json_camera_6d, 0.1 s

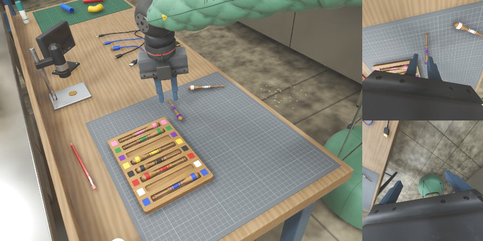R 147 -506 976, 9 75 66, 27 -66 70, 110. L -33 -62 753, 9 74 66, 99 -13 1, 24. Camera 501, -9 -75 -66
{"right": {"position": [0.147, -0.506, 0.976], "rotation": [-0.957, -0.114, 0.265, 0.273, -0.657, 0.703], "gripper": 0.110}, "left": {"position": [-0.033, -0.062, 0.753], "rotation": [-0.096, -0.658, 0.747, 0.991, -0.132, 0.012], "gripper": 0.024}}

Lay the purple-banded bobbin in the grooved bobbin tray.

{"right": {"position": [0.147, -0.507, 0.977], "rotation": [-0.957, -0.115, 0.265, 0.274, -0.655, 0.704], "gripper": 0.110}, "left": {"position": [-0.033, -0.077, 0.782], "rotation": [-0.324, -0.600, 0.731, 0.941, -0.281, 0.187], "gripper": 0.024}}
